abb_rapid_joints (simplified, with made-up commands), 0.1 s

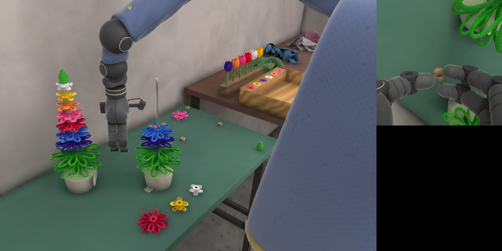R joints 111 0 -124 98 -54 17 40, 701 146 93, 0 0 -100, -84 55 0, 7, tips 0 -17 159, 15 15 161, -15 9 159. Torso joints 590. Camera -119 553 674, 67 -56 -49, -63 -78 3
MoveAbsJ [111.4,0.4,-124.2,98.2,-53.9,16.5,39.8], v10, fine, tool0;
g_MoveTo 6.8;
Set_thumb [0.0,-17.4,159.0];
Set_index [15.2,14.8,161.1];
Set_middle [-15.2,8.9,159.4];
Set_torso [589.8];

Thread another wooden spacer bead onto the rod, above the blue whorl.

MoveAbsJ [114.6,1.9,-121.6,99.3,-56.2,20.0,44.1], v400, fine, tool0;
g_MoveTo 0.0;
Set_thumb [0.0,-14.2,158.0];
Set_index [15.2,9.9,159.1];
Set_middle [-15.2,8.7,159.6];
Set_torso [591.3];
